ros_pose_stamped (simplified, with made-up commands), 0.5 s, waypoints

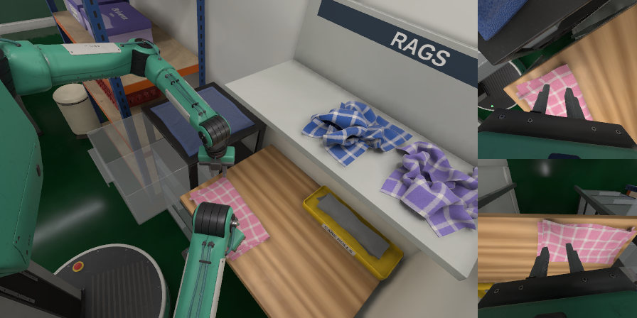R 530 -105 894, 26 17 -95, -53 85 0, 32. L 571 123 888, 9 1 -100, 92 -37 8, 29. Base. Camera 400 -368 1575, 29 59 -76, 94 -34 9
right_pose: {position: {x: 0.5295, y: -0.1050, z: 0.8940}, orientation: {x: -0.272, y: 0.949, z: 0.044, w: 0.152}}
right_gripper: {position: 0.0321}
left_pose: {position: {x: 0.5712, y: 0.1231, z: 0.8876}, orientation: {x: 0.827, y: 0.560, z: 0.042, w: 0.020}}
left_gripper: {position: 0.0294}
base: {forward: 0.0000, left: 0.0000, turn_left: 0.000}

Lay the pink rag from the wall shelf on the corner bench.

right_pose: {position: {x: 0.5244, y: -0.0888, z: 0.8931}, orientation: {x: -0.223, y: 0.963, z: 0.034, w: 0.144}}
left_pose: {position: {x: 0.5834, y: 0.1292, z: 0.8763}, orientation: {x: 0.920, y: 0.392, z: 0.023, w: 0.012}}
base: {forward: 0.0001, left: 0.0000, turn_left: 0.000}
